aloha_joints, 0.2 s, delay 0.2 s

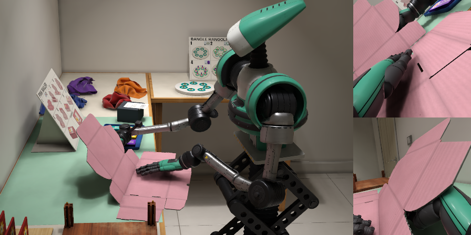R joints 29 21 -9 62 110 -68 -52, 551 -133 845, -7 86 -51, 76 38 53, 6, tips 12 31 121, 23 53 127, 3 51 125, -12 51 122, -28 53 110. L joints 9 16 -59 112 -26 -59 48, 371 -79 767, 27 -11 -96, -89 36 -29, 29, tips 55 -104 74, 26 -142 99, 4 -153 102, -18 -145 98, -40 -123 85. Torso joints 267. Base. Camera 627 1631 1688, -17 -92 -35, -99 17 3
[0.159, 0.287, -1.035, 1.949, -0.455, -1.022, 0.833, 0.30, 0.055, -0.104, 0.074, 0.026, -0.142, 0.099, 0.004, -0.153, 0.102, -0.018, -0.145, 0.098, -0.040, -0.123, 0.085, 0.499, 0.364, -0.158, 1.076, 1.917, -1.189, -0.913, 0.07, 0.012, 0.031, 0.121, 0.023, 0.053, 0.127, 0.003, 0.051, 0.125, -0.012, 0.051, 0.122, -0.028, 0.053, 0.110, 0.267, 0.000, 0.000, 0.000]

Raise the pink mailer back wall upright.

[0.159, 0.286, -1.035, 1.938, -0.458, -1.012, 0.838, 0.30, 0.056, -0.104, 0.074, 0.026, -0.145, 0.096, 0.004, -0.153, 0.103, -0.017, -0.144, 0.098, -0.040, -0.123, 0.085, 0.302, 0.435, -0.130, 1.351, 1.963, -1.121, -0.920, 0.00, 0.017, 0.062, 0.109, 0.020, 0.033, 0.117, 0.005, 0.042, 0.121, -0.012, 0.051, 0.122, -0.027, 0.053, 0.110, 0.268, 0.000, 0.000, 0.000]
